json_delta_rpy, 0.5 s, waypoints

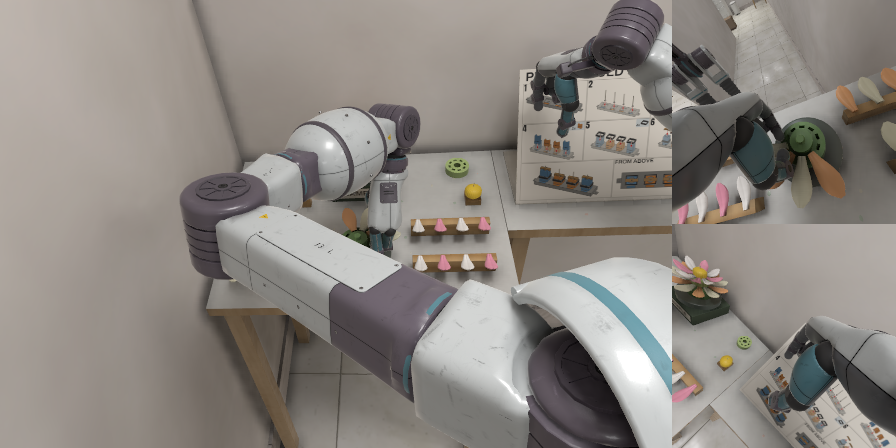R 681 -164 248, 0 0 -100, 100 0 0, 46, tips 22 12 153, 22 103 155, 8 54 93. L 646 226 64, 20 11 -97, 96 -20 17, 6, tips 24 -39 133, 27 -77 135, 9 -55 88. Base. Camera -100 410 928, 68 -10 -72, -25 -96 -11

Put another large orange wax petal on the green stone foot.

{"right": {"position": {"x": 0.0, "y": 0.0, "z": 0.1}, "grip": 0.38, "thumb": {"thumb_x": -0.1, "thumb_y": 0.2, "thumb_z": 0.0}, "index": {"index_x": 0.0, "index_y": 0.2, "index_z": 0.0}, "middle": {"middle_x": 0.0, "middle_y": 0.0, "middle_z": -0.1}}, "left": {"position": {"x": 10.9, "y": -1.5, "z": 15.1}, "rotation": {"roll": -12.6, "pitch": 4.5, "yaw": -4.7}, "thumb": {"thumb_x": 0.1, "thumb_y": -0.1, "thumb_z": 0.0}, "index": {"index_x": 0.0, "index_y": -0.1, "index_z": 0.0}, "middle": {"middle_x": 0.0, "middle_y": 1.0, "middle_z": 5.0}}, "base": {"forward": 0.1, "left": -0.1, "turn_left": 0.0}}
